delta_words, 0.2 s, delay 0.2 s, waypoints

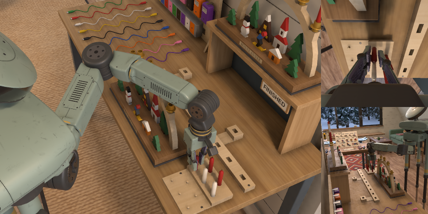R 123 938 735, 0 100 0, 90 0 43, 19. Base. Camera 1004, 0 69 72, 100 -1 0

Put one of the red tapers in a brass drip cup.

R down 15 tipaway 0 close 19 B500500500
